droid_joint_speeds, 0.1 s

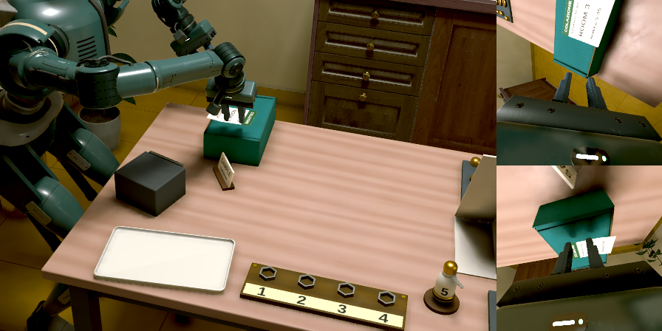R joints 106 38 -105 88 -61 68 137, 515 -109 114, 1 41 -91, -100 4 0, 26. L joints 113 30 -99 128 -111 83 7, 427 61 148, 61 -4 -79, -79 5 -61, 29. Torso joints 278. Base. Camera 781 -1567 977, -13 82 -56, 98 18 4

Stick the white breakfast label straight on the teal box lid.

[-0.07, 0.00, -0.04, 0.03, -0.05, -0.09, 0.00, 0.88, -0.26, -0.83, -0.34, -0.01, -0.96, 0.35, 0.89, 0.78, 0.000, 0.000, 0.000, 0.00]
